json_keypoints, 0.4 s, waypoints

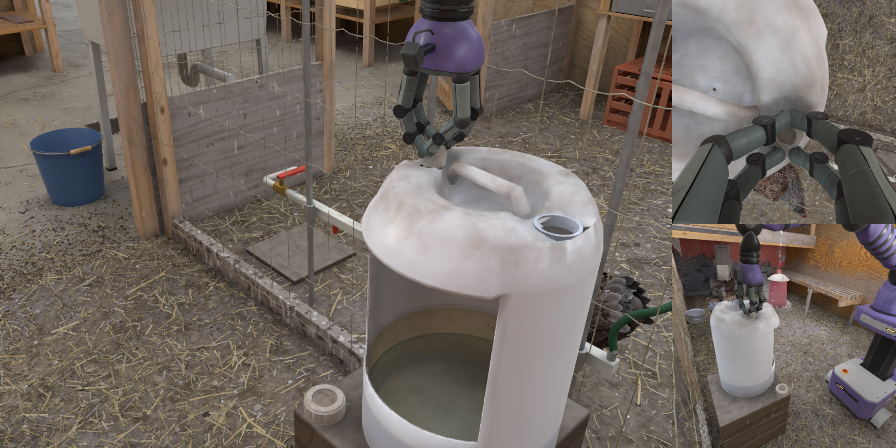R 701 -158 769, 1 0 -100, -28 96 0, 0, tips 19 0 144, 18 8 147, -18 11 146, -18 -7 147. Camera 123 -613 1057, 59 65 -49, 74 -67 0
{"arm": {"points": [699.8, -157.3, 889.2, 703.8, -167.1, 769.2, 698.2, -147.9, 769.1], "thumb": [19.0, -0.2, 143.6], "index": [18.4, 8.4, 147.0], "middle": [-18.4, 11.3, 146.0], "ring": [-18.4, -6.7, 146.6]}}

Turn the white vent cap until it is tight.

{"arm": {"points": [701.3, -154.1, 880.7, 695.9, -162.6, 760.8, 706.6, -145.7, 760.7], "thumb": [18.0, 23.5, 126.8], "index": [18.4, -34.7, 114.0], "middle": [-18.4, -29.6, 117.0], "ring": [-18.4, 35.2, 113.7]}}
